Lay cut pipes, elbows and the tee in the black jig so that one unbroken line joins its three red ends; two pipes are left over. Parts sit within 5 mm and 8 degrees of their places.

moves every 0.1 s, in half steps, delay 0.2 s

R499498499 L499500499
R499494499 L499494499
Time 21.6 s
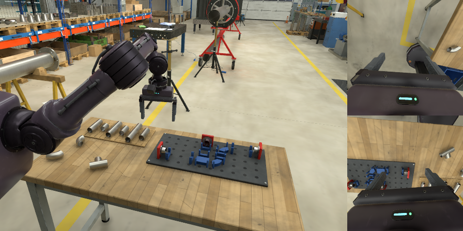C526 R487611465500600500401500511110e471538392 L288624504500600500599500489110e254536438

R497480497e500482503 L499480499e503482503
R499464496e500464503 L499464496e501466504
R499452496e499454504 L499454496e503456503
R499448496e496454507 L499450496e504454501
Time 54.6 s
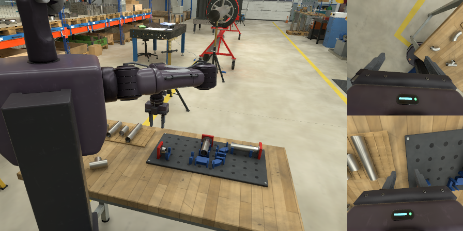C526 R475654530500600500596500473050e525571483 L303604484500600500595500532110e301515409

R382498546e406486590
R385502546e399468582
R399520540e402468568
R422536532e412478547
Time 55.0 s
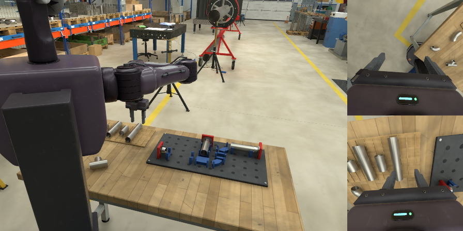C526 R449654541500600499596499473050e505567503 L303604483500600500595500532110e301516409

R455542517e440498528
R484540507e470514512
R500526500e489514506
Re494506503
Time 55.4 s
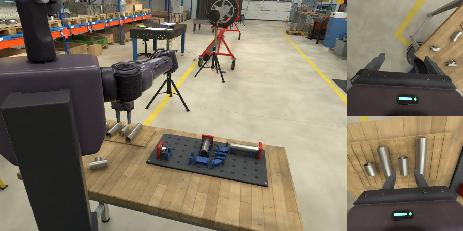C526 R435662547501600500596499473050e492566510 L303604483500600500595500532110e301516409

hold
hold
hold
hold
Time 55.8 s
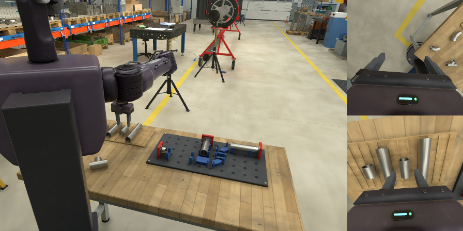C526 R435664547500600500596500473050e492566510 L303604483500600500595500532110e301516409

R503498497
hold
R503498497
hold
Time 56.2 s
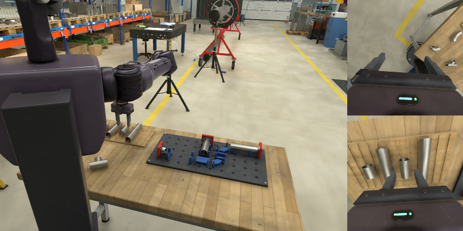C526 R435664547500600500596500473050e492566510 L303604483500600500595500532110e301516409

hold
R501524499
R500548500
R500550497
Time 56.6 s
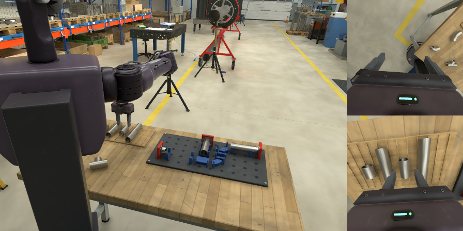C526 R435666547500600500596500473050e492567510 L303604483500600500595500532110e301516409

R501536499501500501473
R500520497
R500506497
hold
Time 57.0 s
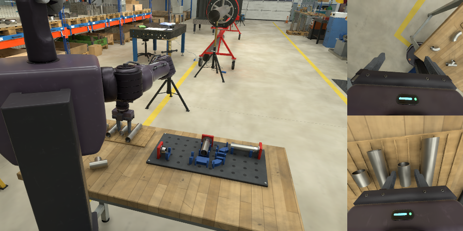C526 R435675547500600500596500473050e490571510 L303604484500600500595500532110e301516409

R501498499
hold
hold
hold
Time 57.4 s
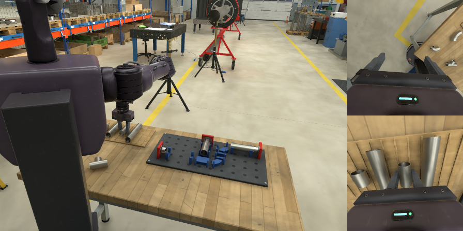C526 R435675547500600500596500473033e490572510 L303604483500600500595500532110e301516409

hold
R501472499
R503442497
R510414493e520458495
R527404485e528440486 Le501496507
R561428471e557452469
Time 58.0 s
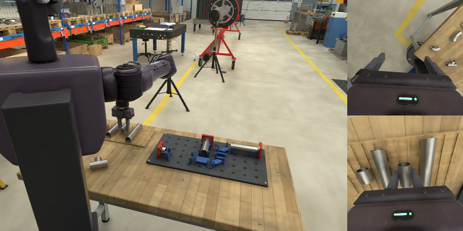C526 R435666547500600500596500473033e494566509 L303604484500600500595500532110e301515409

R595464457
R612488452
R616496450499500499500
R614500450
